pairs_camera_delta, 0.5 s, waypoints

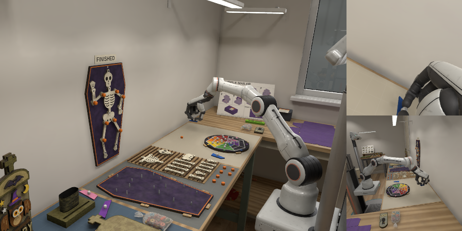R 138 35 1919, -5 96 27, -81 -20 56, 0, tips 25 52 154, 26 81 155, 9 64 89, -14 61 79, -31 59 72. Base. Camera 641, 5 -96 -28

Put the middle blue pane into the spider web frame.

position x=+0 y=-1 z=+1 rotation rx=+0.0 ry=+0.8 rz=+0.1 thumb thumb_x=+1 thumb_y=+3 thumb_z=-1 index index_x=+0 index_y=-2 index_z=-1 middle middle_x=+0 middle_y=+0 middle_z=+1 ring ring_x=+0 ring_y=+0 ring_z=+0 little little_x=+1 little_y=+0 little_z=+0 | base forward=-15 left=+99 turn_left=+0.0
